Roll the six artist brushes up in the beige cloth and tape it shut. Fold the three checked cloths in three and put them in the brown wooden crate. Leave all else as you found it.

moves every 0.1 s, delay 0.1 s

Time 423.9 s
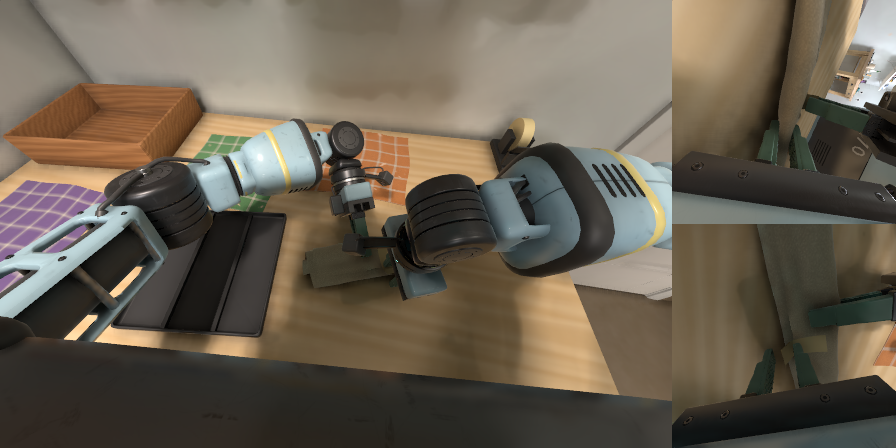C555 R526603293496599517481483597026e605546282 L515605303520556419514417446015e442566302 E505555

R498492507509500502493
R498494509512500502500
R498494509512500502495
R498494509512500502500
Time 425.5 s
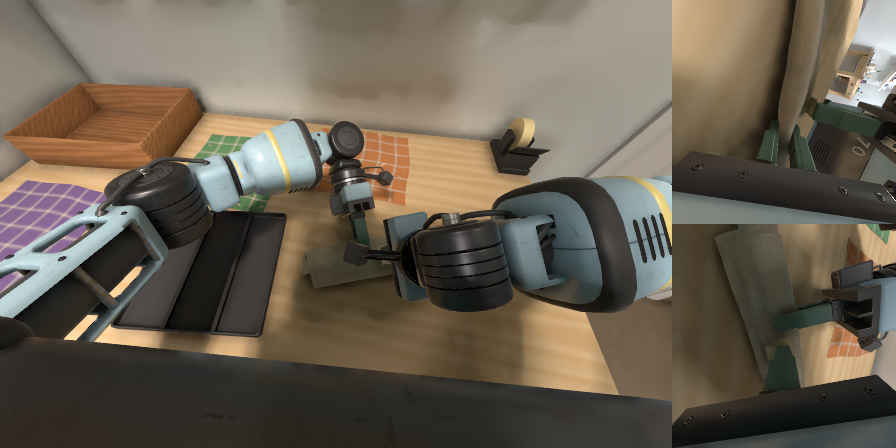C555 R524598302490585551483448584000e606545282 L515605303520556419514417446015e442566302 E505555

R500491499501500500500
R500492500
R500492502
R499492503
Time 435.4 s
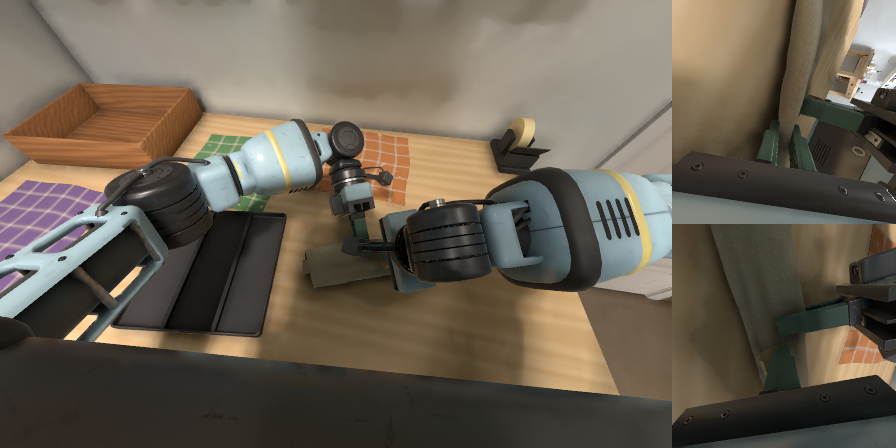C555 R525605303492591541482458589000e606548282 L515605303519556420514417446015e442566302 E505555

R501503497495500499500
R501502496496499499500
R501503496496500499500
R501503496495500499500
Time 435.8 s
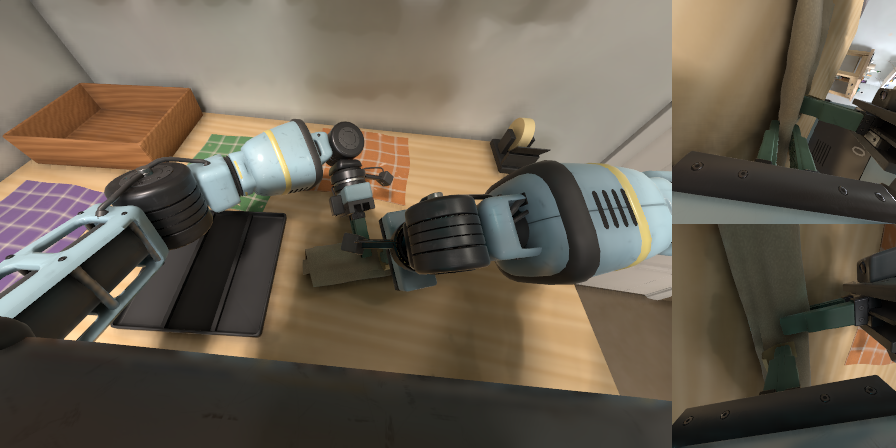C555 R525605302493593536482464591000e605548282 L515605303519556419514417446015e442566302 E505555

R501503496495500499500
R501503495495500499500
R501503495495500499500
R501503495495500499500
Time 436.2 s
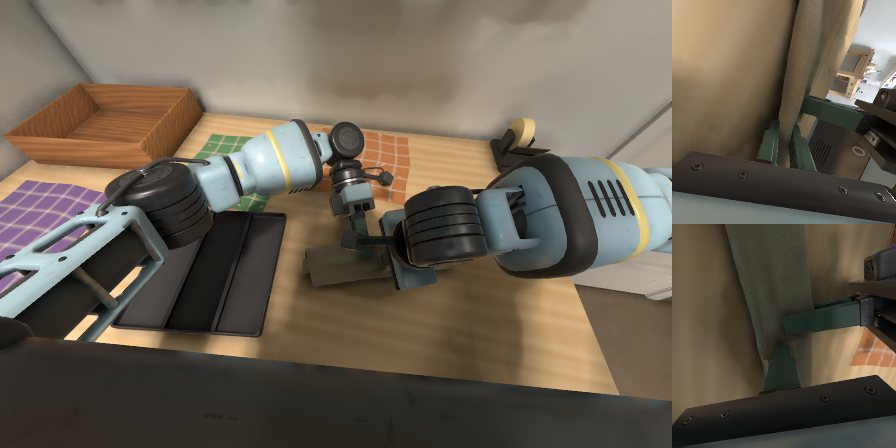C555 R525606301494595530482469593000e605548282 L515605303519556419513417446015e442566302 E505555

R502504494495500498500
R502504494495500498500
R502504495495499499500
R502504496497499499500
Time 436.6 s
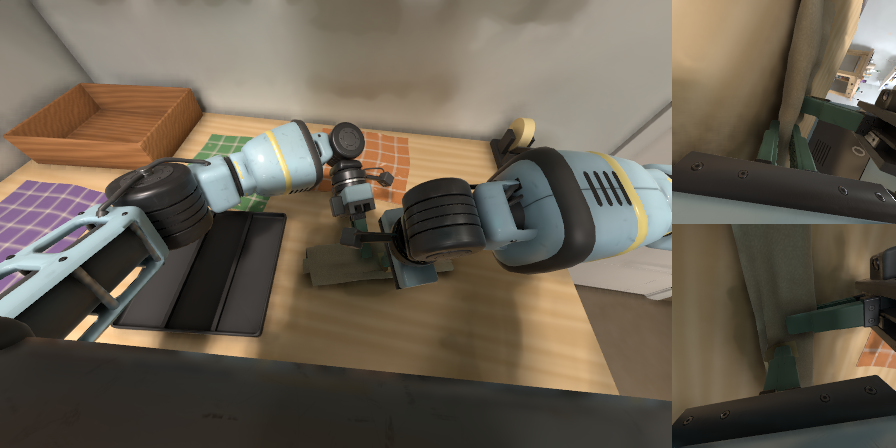C555 R525605300494597525481474595000e605547282 L515605302519556419513417446015e442566302 E505555

hold
R501505497
hold
hold
hold
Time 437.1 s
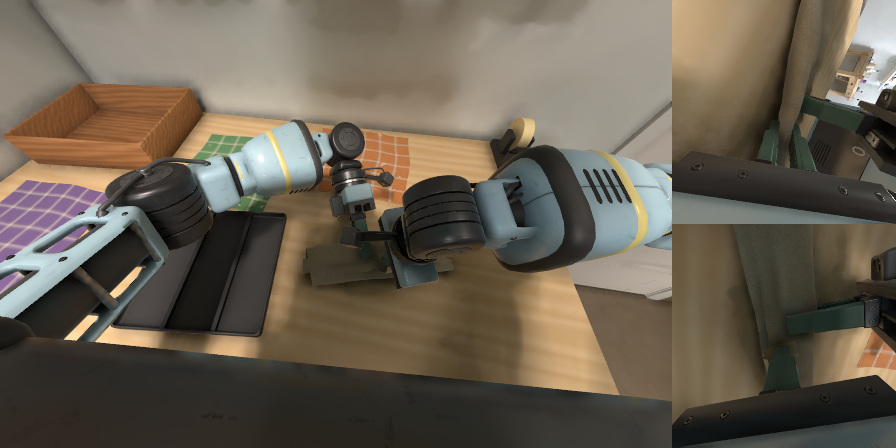C555 R525605300495597525481474595000e605547282 L515605302519556419513417446015e442566302 E505555

hold
R502504498497500499500
R502503498497500498500
R501502499
R501501498
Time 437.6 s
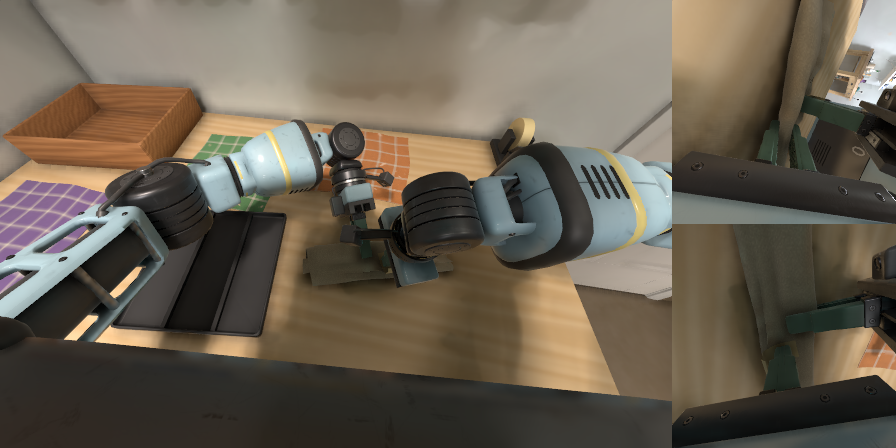C555 R525605300496597524481476595000e604547283 L515605302519556419513417446015e442566302 E505555

R501500498
R501500499
hold
R500500500499500500500
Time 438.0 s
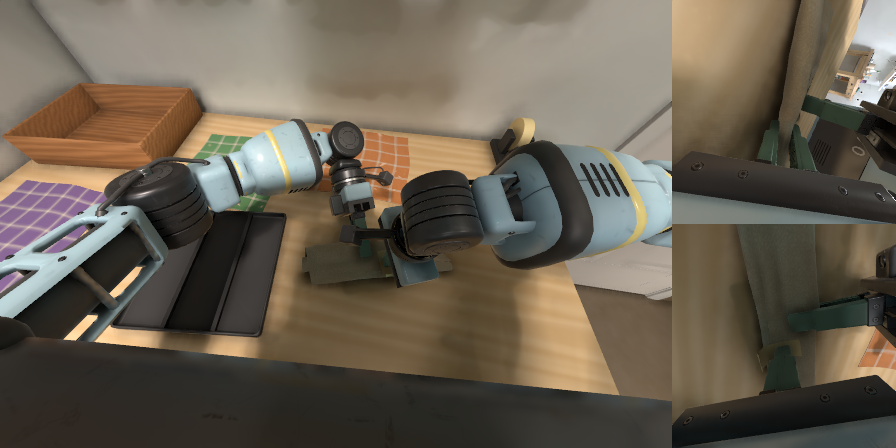C555 R526605300496597523481477595000e604547283 L515605303520556419513417446015e442566302 E505555

hold
hold
hold
hold
R500501500
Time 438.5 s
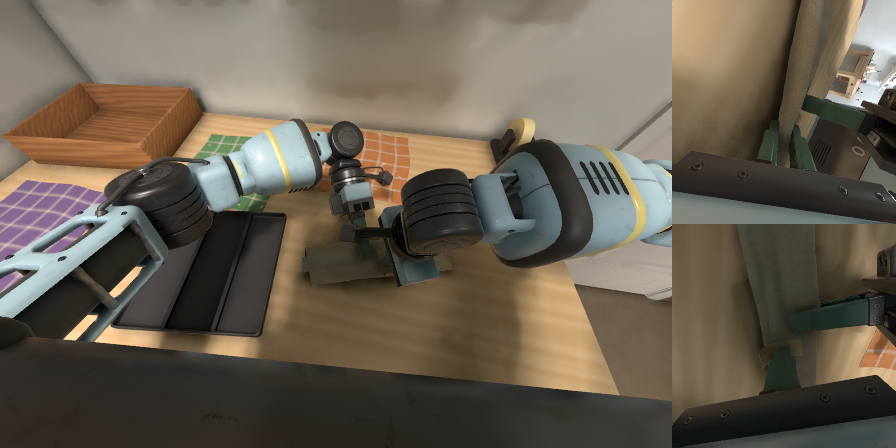C555 R526605300496597522481477596000e604547283 L515605303520556419514417446015e442566302 E505555

hold
R500502500
hold
R500501502502500501500
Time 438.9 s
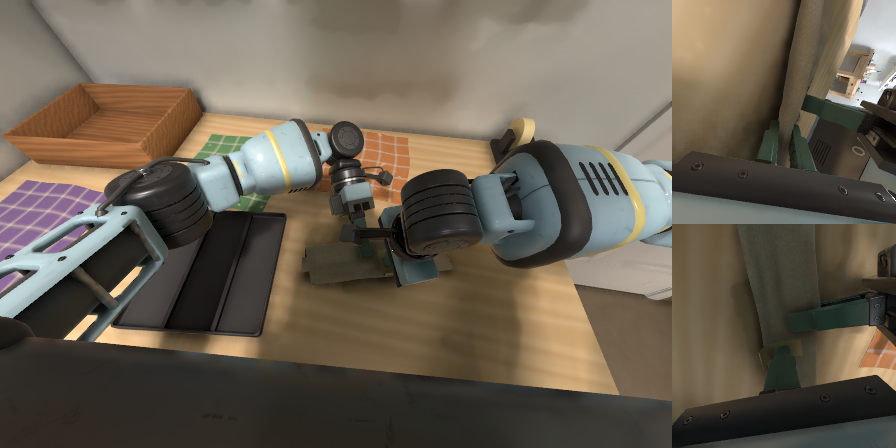C555 R526605300496597522481477595000e604547283 L515605303520556419514417446015e442566302 E505555

R499500503504500501500
R499500503505500501500
R499500504506500501500
R499500504506500501500
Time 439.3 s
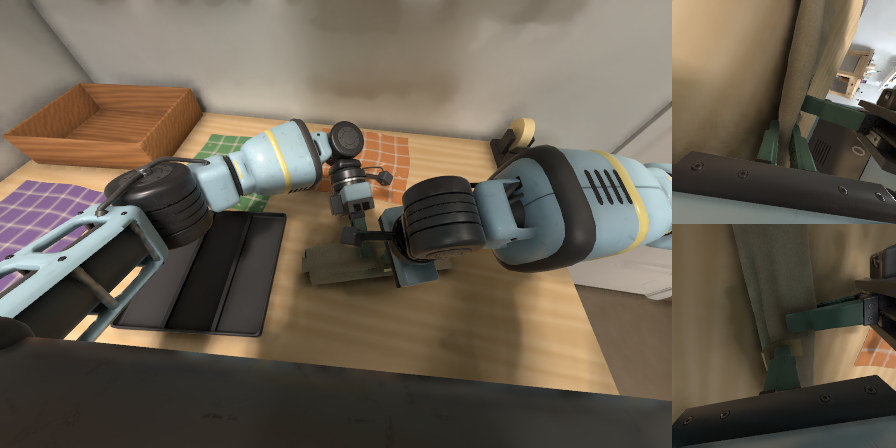C555 R525605301495595529481470594000e605547282 L515605303520556419514417446015e442566302 E505555

R499500503505500501500
R499500503505500501500
R499499504505500501500
R499499504505500501500
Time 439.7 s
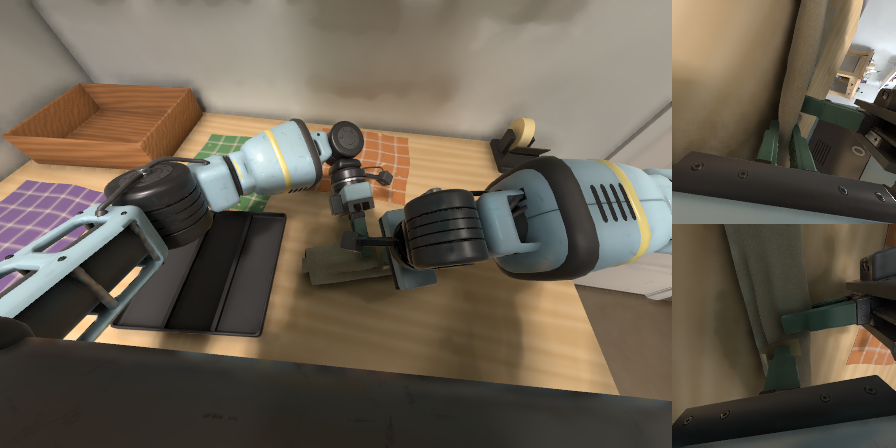C555 R525605302493593536482463591000e605548282 L515605303520556420514417446015e442566302 E505555

R499500503505500502500
R499500503505500502500
R500500504505500501500
R499500504505500501500
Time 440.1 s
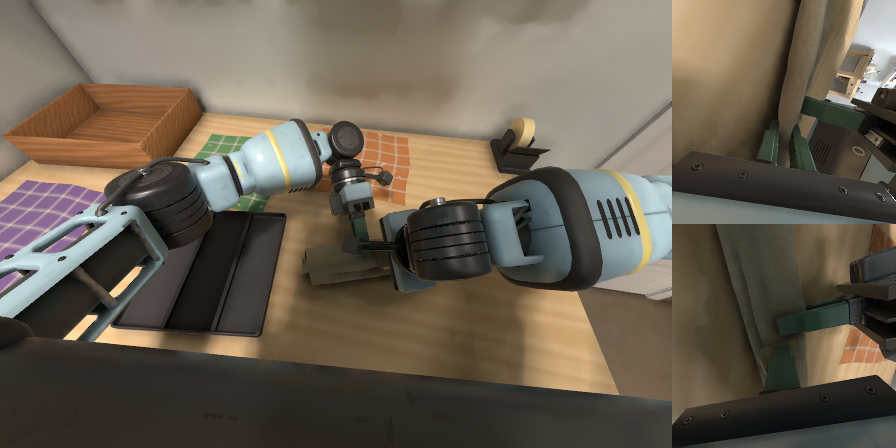C555 R525605304491590543482456588000e606549282 L515605303520556420514417446015e442566302 E505555

R499499504506500501500
R499499504506500501500
R499499504504500501500
R500500502502500500500
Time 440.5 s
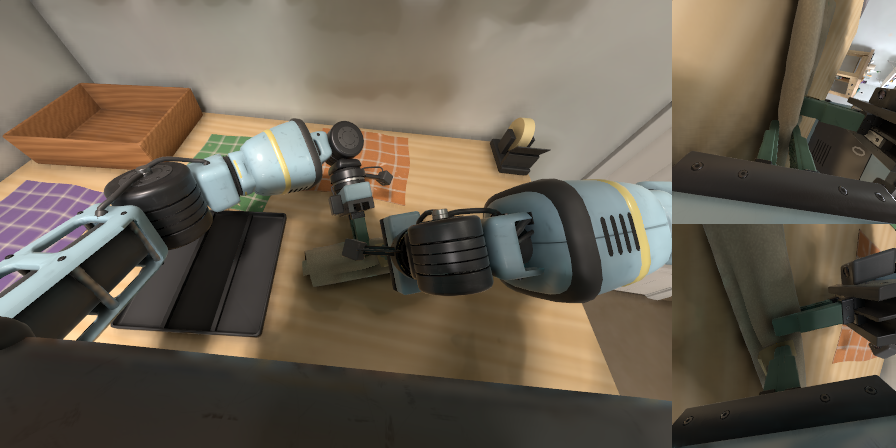C555 R524604305490586550483449585000e606550281 L515605303520556420514417446015e442566302 E505555

R500500501501500500500
hold
hold
R500500500
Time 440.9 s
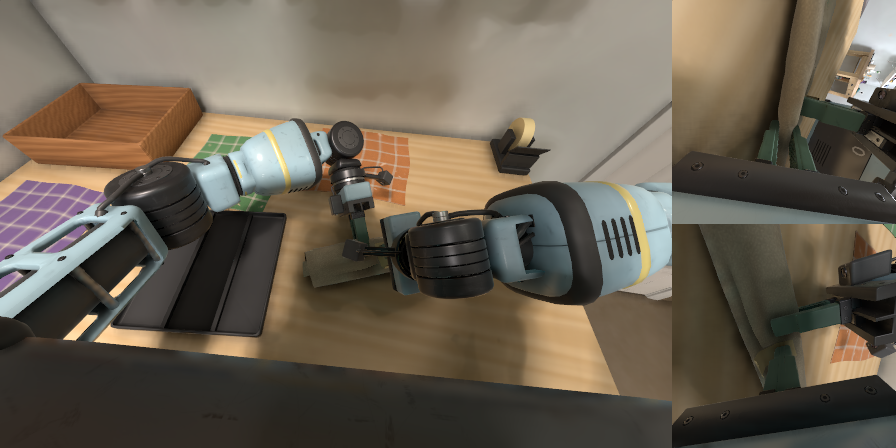C555 R524604305490586550483449584000e606550281 L515605303520556420514417446015e442566302 E505555

R500499500
R499498500
R499498500
R499497499
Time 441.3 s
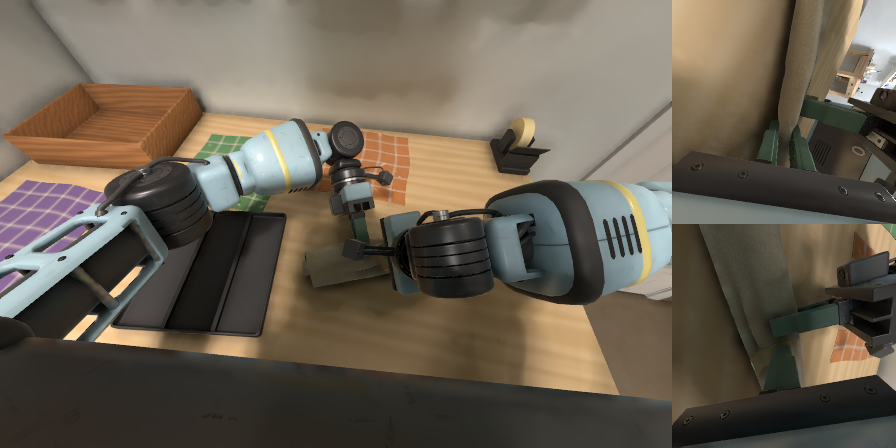C555 R524603305490586550483449584000e606549282 L515605303520556419514417446015e442566302 E505555

R500497498499500500500
R501499496496500499500
R501500495493500498500
R501500495492500498500
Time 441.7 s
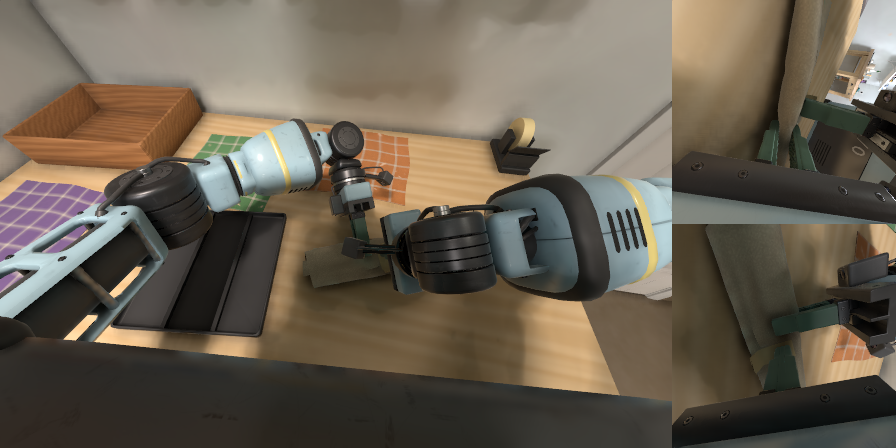C555 R524603304491589545482454587000e606548282 L515605303520556419514417446015e442566302 E505555

R501500496492500499500
R502500495492500499500
R502500495493500499500
R501500496494500499500
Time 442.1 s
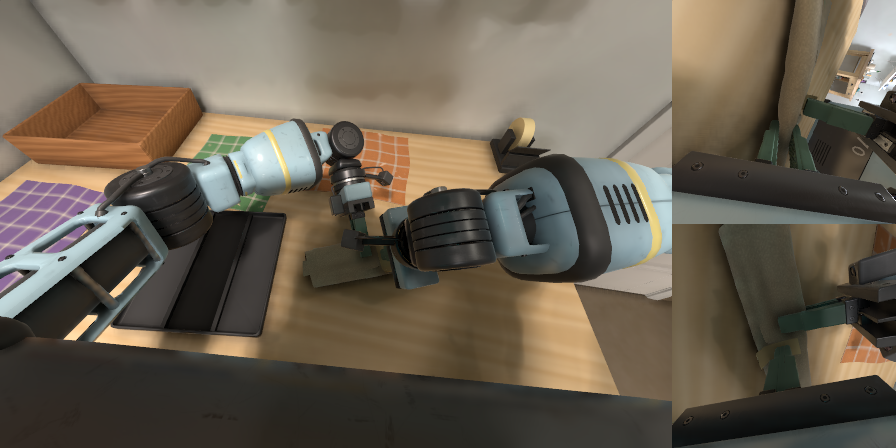C555 R525603302493593535482464592000e606547282 L515605303520556419514417446015e442566302 E505555

R500501496495500499500
R500501496495500498500
R501501497494500498500
R501501497494500499500
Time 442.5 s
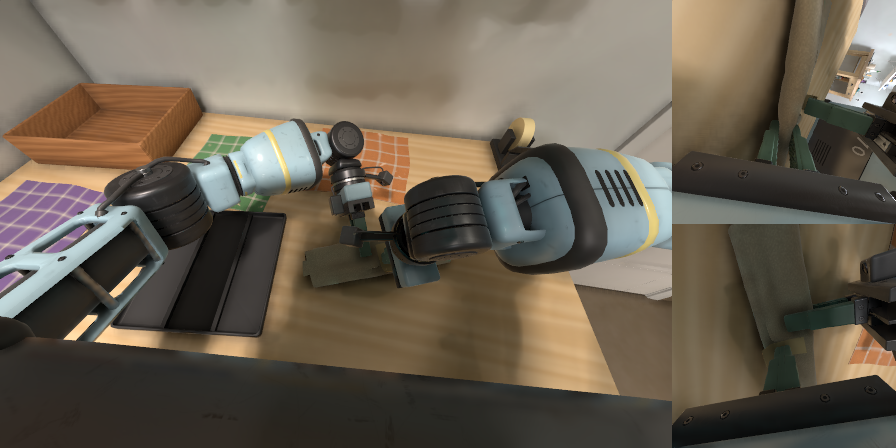C555 R525603300495596527481472594000e605547283 L515605303520556419514417446015e442566302 E505555

R501501497495500500500
R501501497496500499500
R500501497496500499500
R500501497496500499500
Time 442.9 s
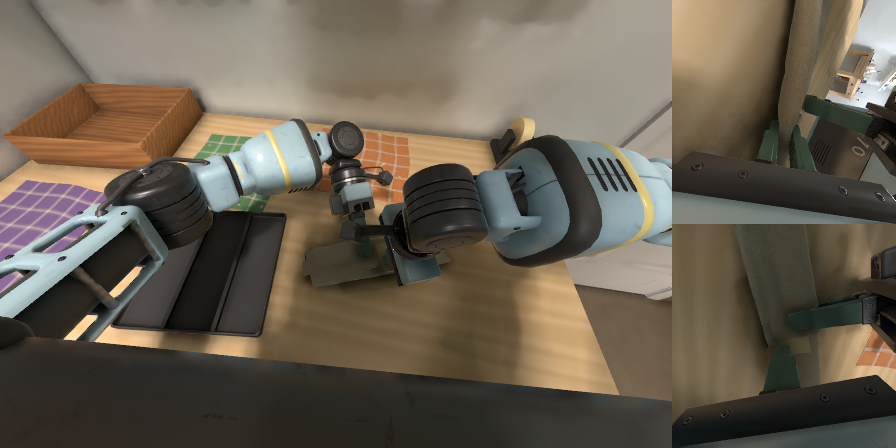C555 R525603299496598521481479596000e604547283 L515605303520556419514417446015e442566302 E505555

R501501497497500499500
R501501498497500499500
R500501498497500500500
hold
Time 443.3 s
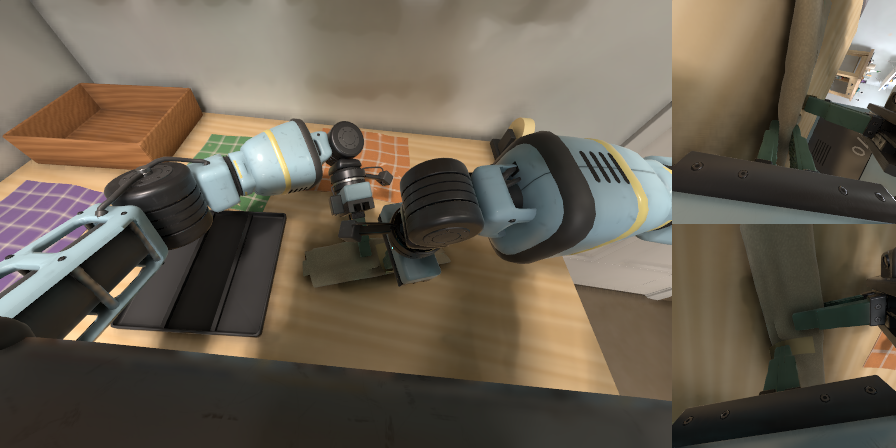C555 R526604298497599516481484597000e604547283 L515605303520556419514417446015e442566302 E505555

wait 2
R501500500
R501500498499500499500
R501500497
R501501497
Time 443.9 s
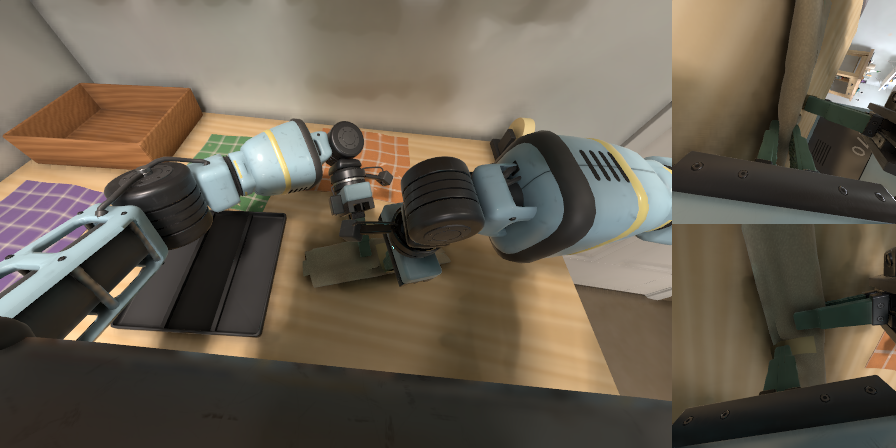C555 R526604297497599515480485597000e604547283 L515605303520556419514417446015e442566302 E505555

R501501498
R501500498499500500500
R501501498
R501503499
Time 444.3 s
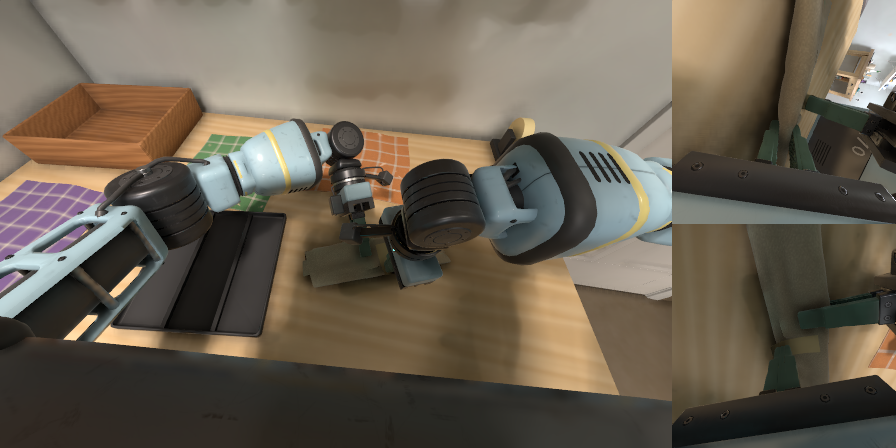C555 R526604296497599514480486597000e604547283 L515605303520556419514417446015e442566302 E505555

R500504499
R500504500
R500504500
R500503500
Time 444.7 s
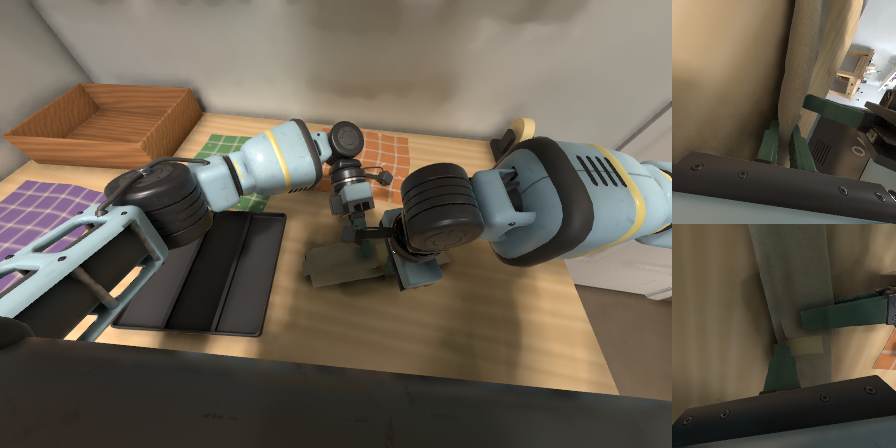C555 R526606296497599514480486597000e604549283 L515605303520556419514417446015e442566302 E505555

R500503500
R500504500
R500500500
hold
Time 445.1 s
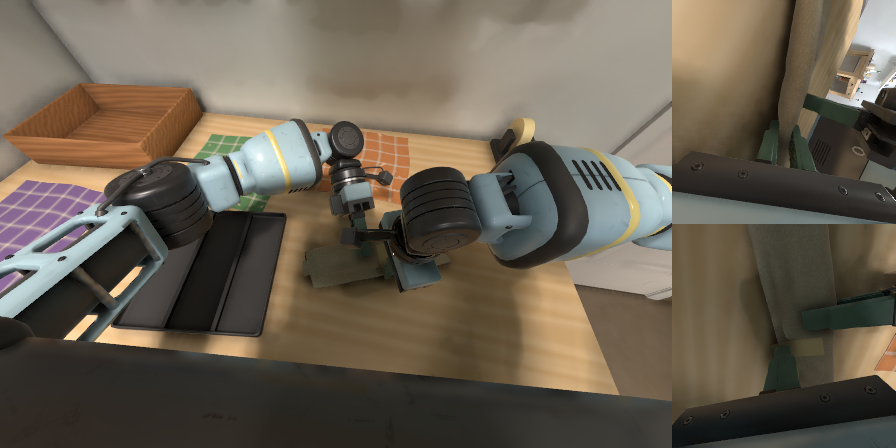C555 R526606296497599514480486597000e604549283 L515605303520556420514417446015e442566302 E505555

hold
hold
hold
hold
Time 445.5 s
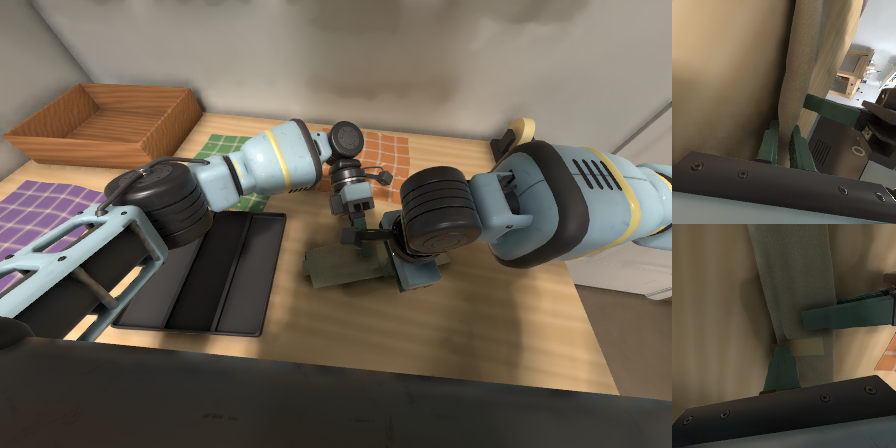C555 R526606296497599514480486597000e604549283 L515605303520556419514417446015e442566302 E505555

hold
R500501501
R500503501
R500505500
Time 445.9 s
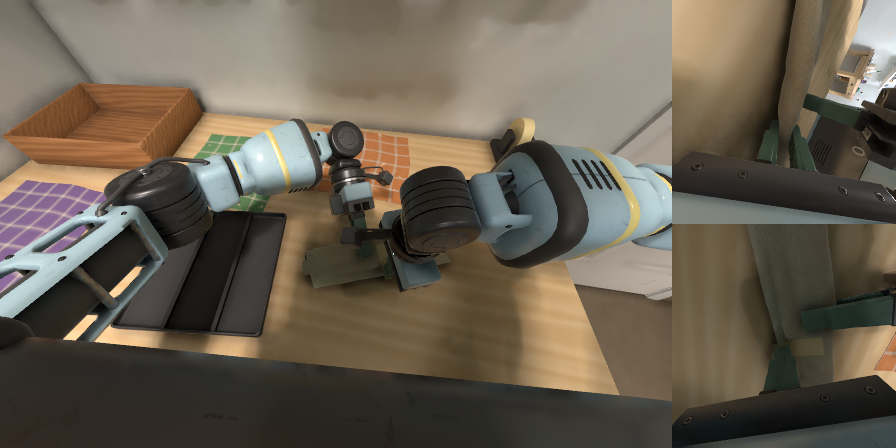C555 R526606296497599514480486597000e604549283 L515605303520556420514417446015e442566302 E505555

R500506500
hold
hold
R500505501
